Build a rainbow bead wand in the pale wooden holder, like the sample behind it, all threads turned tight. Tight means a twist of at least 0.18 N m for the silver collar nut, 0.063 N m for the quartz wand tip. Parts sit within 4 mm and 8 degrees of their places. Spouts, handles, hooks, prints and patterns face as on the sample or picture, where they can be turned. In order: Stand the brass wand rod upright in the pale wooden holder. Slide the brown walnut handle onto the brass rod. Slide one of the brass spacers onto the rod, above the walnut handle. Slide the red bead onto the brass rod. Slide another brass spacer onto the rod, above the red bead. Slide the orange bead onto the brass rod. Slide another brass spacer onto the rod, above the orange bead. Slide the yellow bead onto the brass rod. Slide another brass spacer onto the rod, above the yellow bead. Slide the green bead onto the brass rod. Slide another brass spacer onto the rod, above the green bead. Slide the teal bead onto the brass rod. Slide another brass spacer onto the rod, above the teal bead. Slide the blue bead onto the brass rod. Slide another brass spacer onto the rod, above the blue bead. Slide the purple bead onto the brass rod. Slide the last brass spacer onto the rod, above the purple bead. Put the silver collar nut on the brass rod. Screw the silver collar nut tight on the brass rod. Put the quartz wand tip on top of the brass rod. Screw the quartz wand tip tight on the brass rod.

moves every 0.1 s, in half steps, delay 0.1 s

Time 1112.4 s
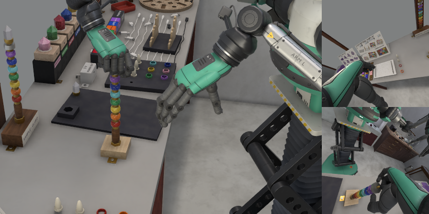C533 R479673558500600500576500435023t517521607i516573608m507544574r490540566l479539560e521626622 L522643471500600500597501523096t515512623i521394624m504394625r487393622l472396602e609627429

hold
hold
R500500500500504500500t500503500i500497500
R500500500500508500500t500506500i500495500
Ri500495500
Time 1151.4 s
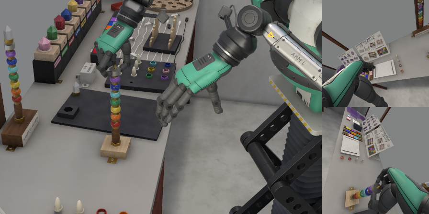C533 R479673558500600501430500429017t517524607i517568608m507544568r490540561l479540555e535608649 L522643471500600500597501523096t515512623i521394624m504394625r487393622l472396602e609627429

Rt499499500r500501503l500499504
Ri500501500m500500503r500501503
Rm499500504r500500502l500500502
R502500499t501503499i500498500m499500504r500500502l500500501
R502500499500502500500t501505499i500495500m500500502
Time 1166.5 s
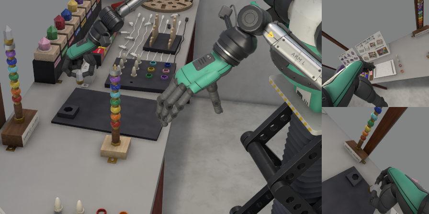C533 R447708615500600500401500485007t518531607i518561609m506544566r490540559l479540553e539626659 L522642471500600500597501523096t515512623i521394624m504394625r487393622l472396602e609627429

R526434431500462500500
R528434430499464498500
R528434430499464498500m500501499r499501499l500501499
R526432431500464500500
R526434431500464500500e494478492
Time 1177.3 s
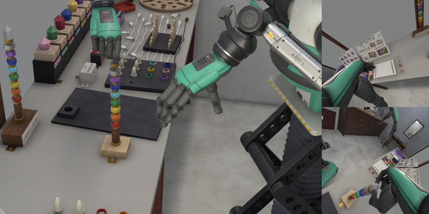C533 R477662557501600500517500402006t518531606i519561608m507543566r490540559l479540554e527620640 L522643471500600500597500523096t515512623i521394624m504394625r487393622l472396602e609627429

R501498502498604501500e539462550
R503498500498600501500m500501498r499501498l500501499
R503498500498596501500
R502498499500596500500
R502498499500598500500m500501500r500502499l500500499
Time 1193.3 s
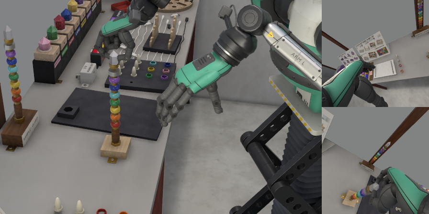C533 R478663558500600499405501531007t518531607i518561608m506545563r490543556l478542551e530597631 L522642471500600500597501523096t515512623i521394624m504394625r487393622l472396602e609627429

hold
R500500500501496502500t500505497i501493496
R500500500503494500500t500501499i500498499
R500500500502494499500t500499500i500501500
R500500500500492500500t500498500i500501500
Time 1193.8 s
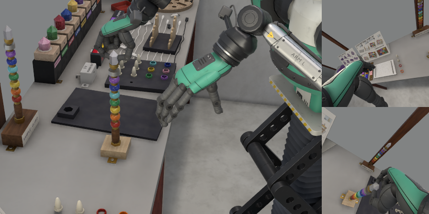C533 R478663558500600500404500529007t518531607i518562608m506545563r490543556l478542551e530597631 L522643471500600500597501523096t515512623i521394624m504394625r487393622l472396602e609627429

R500498500500480500500t500497501i500502500
R500498500500464500500t500497501i500502500e512502533
R498498501500436500500t499493500i499507500m500499503r500499502l500499501
R497498502500410500500t499496499i499506499m500500506r500497504l501497503
R498500501500398500500i499504499m500499507r500499505l500499504e522534568
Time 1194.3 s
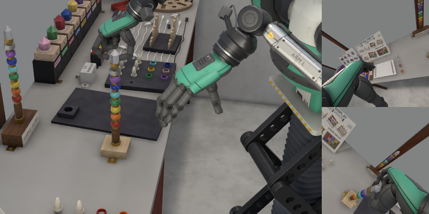C533 R478662558500600501400500494016t517525607i518567609m506544565r490542557l478541551e532599637 L522643471500600500597501523096t515512623i521394624m504394625r487393622l472396602e609627429

R498500501500398500500m500500506r500499503l500499503
R497500500498400501500t500501500m500500505r500500502l501499505
R497500500498404501500r500500502
R497498500498406501500m500500502r500500502l501500504
R499498498500404500500r500500502l500500502
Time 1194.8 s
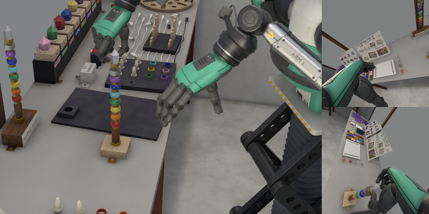C533 R478662558500600501442501419017t517525607i517570608m506544573r490541562l479539558e535608650 L522643471500600500597501523096t515512623i521394624m504394625r487393622l472396602e609627429

R499500498500400500500r500500502
R500500497500396500500r500500502
R500500497500394500500r500500502
R502500496500392500500e454516410
R502500496502392499500r500499501
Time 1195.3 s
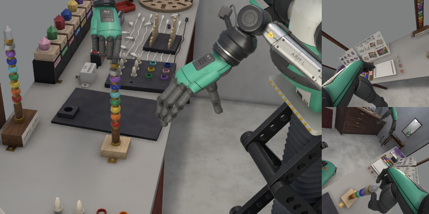C533 R478662557500600500537500407017t517525607i517570608m506544574r490541565l479539559e525619636 L522642471499600499597501523096t515512623i521394624m504394625r487393622l472396602e609628429

R503500498503392500500
R503498498503394500500e476498376
R504500499503398500500
R504498499503412500500e500482391
R503502500503448500500
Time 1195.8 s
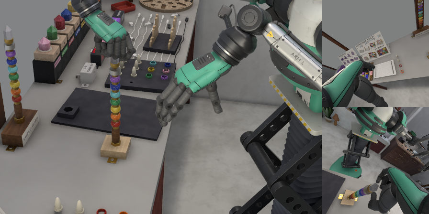C533 R478662557501600499594499465017t517525607i517570608m506544574r490540566l479539559e521620612 L522642471500600500597501523096t515512623i521394624m504394625r487393622l472396602e609627429

hold
hold
hold
hold
hold
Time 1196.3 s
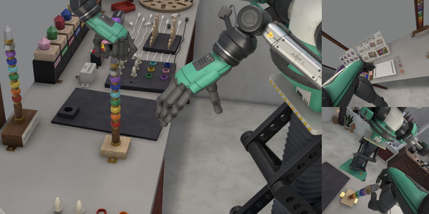C533 R478662557500600500598500479017t517525607i517570608m506544574r490540566l479539559e521618603 L522643471500600500597500523096t515512623i521394624m504394625r487393622l472396602e609627429

R502498499
hold
R501498502
hold
hold
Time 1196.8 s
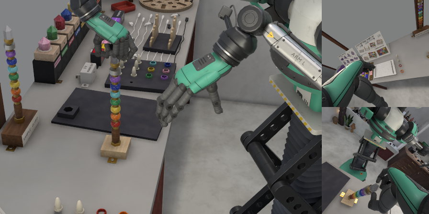C533 R478662557500600500598500479017t517525607i517570608m506544574r490540566l479539559e521618604 L522643471500600500597501523096t515512623i521394624m504394625r487393622l472396602e609627429

R500500500500514500500t500501500i500499500
R501500502500526500500t501505500i501495500
R500500503500522500500
Ri500495500
Ri500495500
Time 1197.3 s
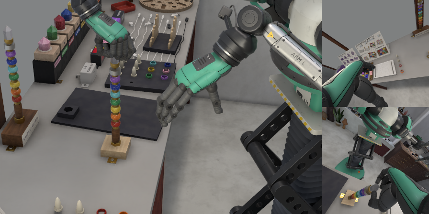C533 R478662557500600500594500466010t518529607i518565608m506544574r490540566l479539559e521618608 L522642471500600500597501523096t515512623i521394624m504394625r487393622l472396602e609627429

R502500499500502500500t500501500i501495500
R502500499500516500500t500502500i501495500
R500500500500536500500t499500499i500499499
R498500504498568501500t500504497i500496497m500500498r500500498l500500499e506496582
R498500504498596501500t501508496i501493496m500500497r500500497l501500497
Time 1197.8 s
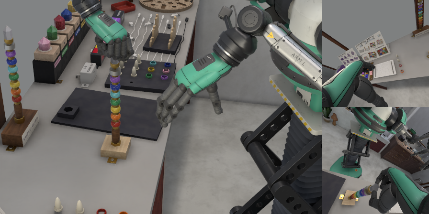C533 R478662557500600501587500450008t517529606i518561608m506544574r490540566l479539559e521619612 L522643471500600500597501523096t515512623i521394624m504394625r487393622l472396602e609627429

R498498504497610500500i501492496m500500497r500500497e531486624
R500496503497614500500m500500497r500500497l501501497
R500498503498614501500t501509497i502490496m500500497r500500497
R501498502498614501500t500509496m500500497r500500497l500500498e549470583
R501498502498606501500m500500497r500500497l500500498
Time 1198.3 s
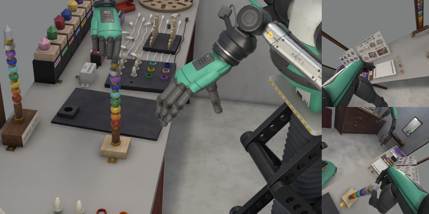C533 R478662558500600501507501400006t518531606i518561608m506544569r490540561l479540555e528615640 L522643471500600500597501523096t515512623i521394624m504394625r487393622l472396602e609627429

R501498502497600502500e540446538
R500498500498594501500m500500497r500501497l500501498
R503498500498590501500e525436497
R503498500500590500500e511452485
R503498500500594500500m500501498r499501499l500501499e497472475
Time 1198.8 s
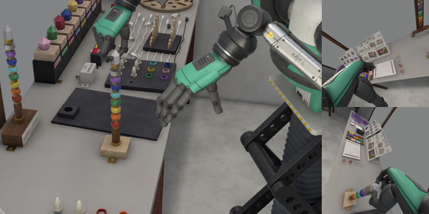C533 R478662558500600500429500429006t518531606i518561608m506544565r490541557l479540552e537602648 L522643471500600500597500523096t515512623i521394624m504394625r487393622l472396602e609627429

R502498499500600500500
R500500500501606502500
R500500500503612500500r500502499l500501499e475460409
R502500499502616499500
R503500498502616499500e475478392
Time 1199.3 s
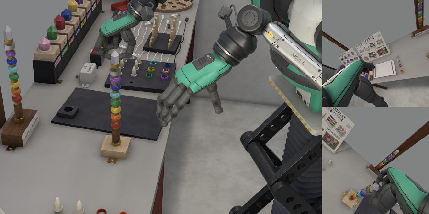C533 R479662558501600499401501514007t518531607i518561608m506545563r490542556l478542551e534594636 L522642471500600499597501523096t515512623i521394624m504394625r487393622l472396602e609627429

R503500498502616499500
R503500498502614499500
R503500498502614499500e481518400
R503500498502612499500
R505500496502578499500
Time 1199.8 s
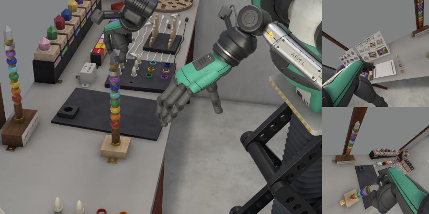C533 R479662558500600500460500592007t518531607i518561608m506545563r490543556l478542551e529594610 L522643471500600499597501523096t515512623i521394624m504394625r487393622l472396602e609627429

R503500498502534499500
hold
R501500502499502498500
hold
hold
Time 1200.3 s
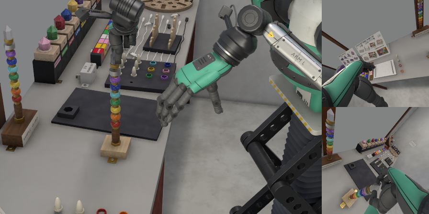C533 R480662558500600500484500599007t518531607i518561608m506545563r490543556l478542551e527597603 L522642471500600500597501523096t515512623i521394624m504394625r487393622l472396602e609627429

hold
hold
R500500500500496500500t501505498i501494497
R500500500500492500500t500501500i500499500
R500500500500492500500t500499500i500501500
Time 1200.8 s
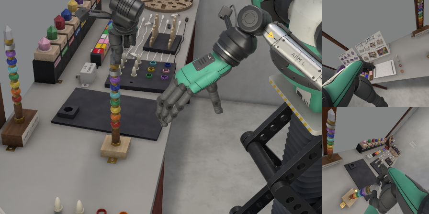C533 R480662558500600501483500599007t518531607i518561608m506545563r490543556l478542551e527597603 L522643471500600500597501523096t515512623i521394624m504394625r487393622l472396602e609627429

R500500500500492500500t500498500i500502500
R500500500500482500500t500497500i500502500
R498498501500464500500t500497500i500502500
R500498503500434500500t499495500i499506499m500499503r500498502l500499502e511476546
R500498503500408500500i499506499m500499507r500499504l500499503
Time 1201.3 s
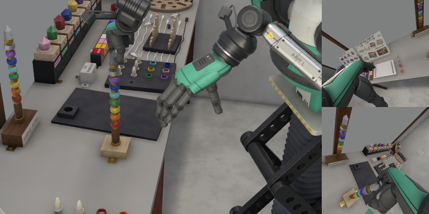C533 R479662558500600500456500590013t518527607i518566608m506544564r490542556l478542551e528594608 L522643471500600500597500523096t515512623i521394624m504394625r487393622l472396602e609627429

R500498503500394500500t499498500i499504500m500498507r500497504l501498505e521478589
R498498504500390500500i500501500m500500506r500499506l501499503
R497498502500390500500m500500504r500500504l501498503e523504602
R497498500498390501500i500499500m500501503r500500504l501498503
R497500500498390501500e525530598
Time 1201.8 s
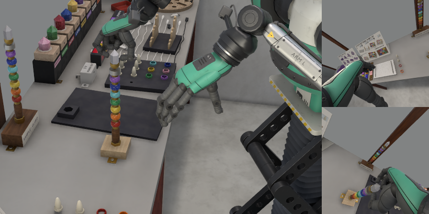C533 R479662558500600501401500514017t517525607i517569608m506543573r490541564l479539557e533593633 L522642471500600500597501523096t515512623i521394624m504394625r487393622l472396602e609627429

R497500502500392500500r500500502l500500502
R497500502500396500500m500500501
R497500500500402500500r500500501e511544552
R496500501498406501500
R494500499499408498500
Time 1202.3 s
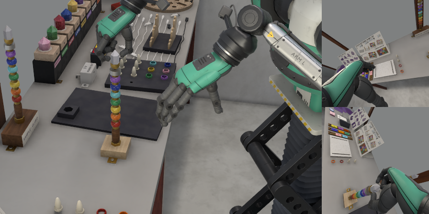C533 R478662558500600501429501430017t517525607i517569608m506544574r490540566l479539559e536604649 L522642471499600500597501523096t515512623i521394624m504394625r487393622l472396602e609627429

R496500498499406498500e475580503
R499500498500402500500e465588486
R497502502500398500500
R500502500502392499500
R500496497499402498500
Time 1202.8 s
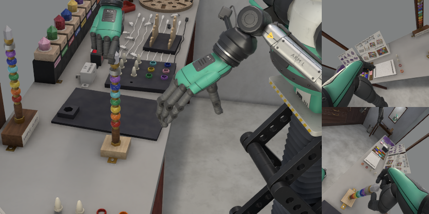C533 R478662558500600501499501400017t517525607i517569608m506544574r490540566l479539559e531619646 L522643471500600499597500523096t515512623i521394624m504394625r487393622l472396602e609628429

R502500496499440498500
hold
hold
hold
R501500502
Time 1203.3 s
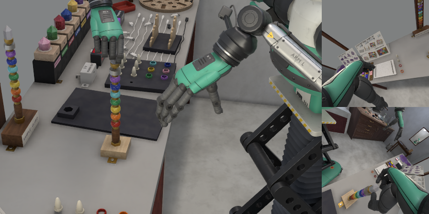C533 R478662557501600500535500406017t517525607i517569608m506544574r490540566l479539559e525622636 L522642471500600500597501523096t515512623i521394624m504394625r487393622l472396602e609628429

Rt500501500i500499500
R500500500500510500500t500505500i500495500
R501500502500524500500e512492523
R504500502500524500500i500495500
R504500502i501495500
